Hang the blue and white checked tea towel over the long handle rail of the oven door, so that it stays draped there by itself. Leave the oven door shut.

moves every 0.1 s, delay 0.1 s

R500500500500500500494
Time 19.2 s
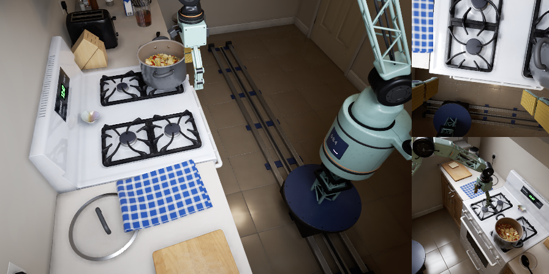C549 R490675483500600500476500597176e596539474

R500502494500503500500
R499506485500507500484
R497512472500512500500
R496516462500516500486
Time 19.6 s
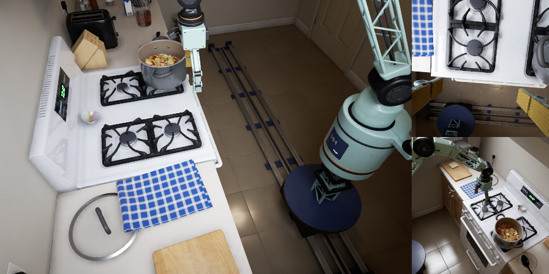C549 R489677479500600500483500598160e595539473

R496518456500520500500
R496520452500521500485
R496521451500522500500
R496521451499522501484
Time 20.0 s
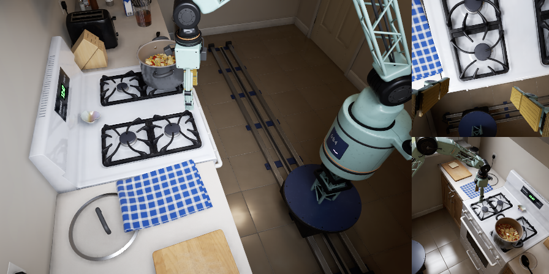C549 R488685460501600501512499599137e591542465

R496520451499522501500
R496520451499522501485
R496521451499522501500
R496521452498522500485
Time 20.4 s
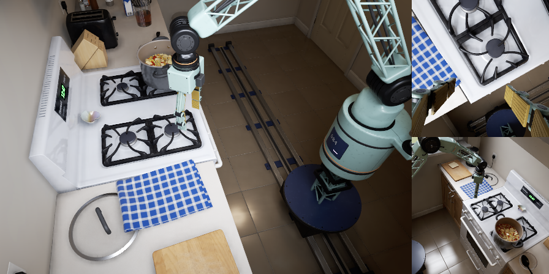C549 R486693439500600502544498590113e586547454

R496520451498522501500
R495520451498522501485
R496520451499521501500
R495521451499522501486
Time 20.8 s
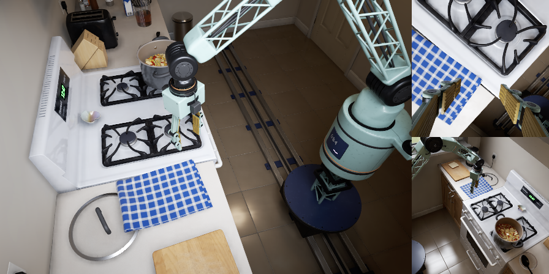C549 R484702419500600501570499571089e581553443

R496522450499522501500
R497520452498522501490
R496523457498519501500
R497529466498515500500
